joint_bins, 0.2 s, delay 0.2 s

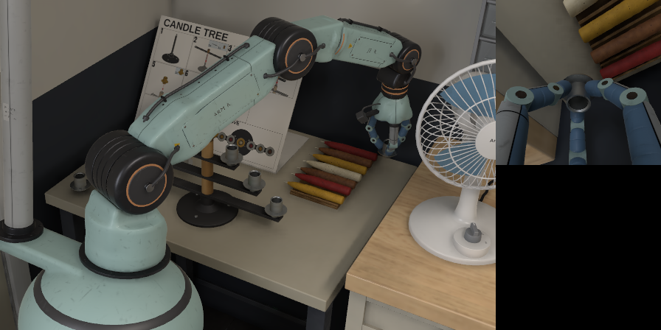R joints 23 53 50 6 63 -56, 617 -262 76, 9 0 -100, 86 50 7, 20, tips 0 -17 145, 15 9 146, -18 9 145. Torso joints 222. Base. Camera -917 -707 1039, 74 39 -55, 49 -87 2

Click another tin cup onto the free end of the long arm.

119 106 165 124 118 135 9 128 131 125 124 126 124 131 126 124 128 128 128 128
